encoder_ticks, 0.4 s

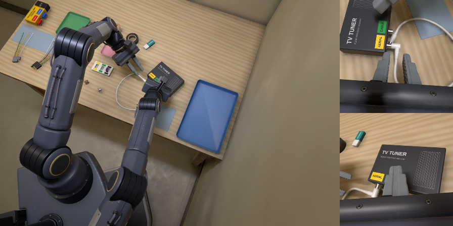R joints -48 100 17 33 137 -13 29, 482 477 854, 36 72 -59, 77 -59 -25, 0. L joints 47 49 -28 69 49 80 36, 394 548 851, 37 -57 -73, -84 -54 -1, 21. Torso joints 528. Camera 397 18 1792, 8 30 -95, 97 -26 0
1501,3186,2245,2421,3603,1898,2378,0,2582,2604,1733,2831,2601,2959,2457,21,528

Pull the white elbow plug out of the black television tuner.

1502,3198,2245,2414,3600,1903,2377,0,2583,2614,1736,2829,2603,2952,2453,21,528
